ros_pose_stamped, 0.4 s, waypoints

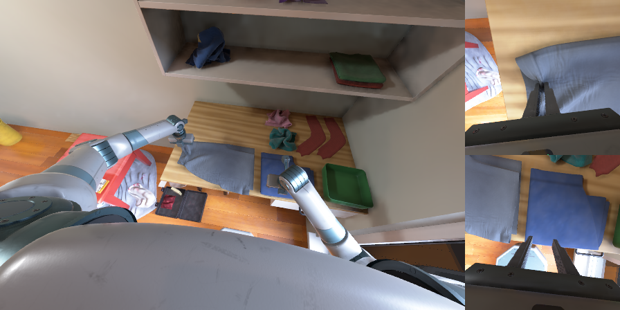R 422 -147 922, 26 0 -97, 0 -100 0, 50. L 595 383 819, 0 1 -100, 10 -99 -1, 10. Base. Head 10 58. Camera 122 13 1642, 52 9 -85, 17 -98 0
right_pose: {position: {x: 0.4216, y: -0.1474, z: 0.9220}, orientation: {x: 0.992, y: 0.000, z: 0.130, w: 0.001}}
right_gripper: {position: 0.0504}
left_pose: {position: {x: 0.5947, y: 0.3832, z: 0.8187}, orientation: {x: -0.999, y: -0.051, z: -0.002, w: 0.004}}
left_gripper: {position: 0.0104}
base: {forward: 0.0000, left: 0.0000, turn_left: 0.000}
head: {pan: 0.174, tilt: 1.013}

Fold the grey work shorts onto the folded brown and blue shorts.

right_pose: {position: {x: 0.4220, y: -0.1473, z: 0.9220}, orientation: {x: 0.992, y: 0.000, z: 0.130, w: 0.001}}
left_pose: {position: {x: 0.5950, y: 0.3686, z: 0.8382}, orientation: {x: -0.999, y: -0.047, z: -0.002, w: -0.001}}
left_gripper: {position: 0.0051}
base: {forward: 0.0001, left: 0.0000, turn_left: 0.000}
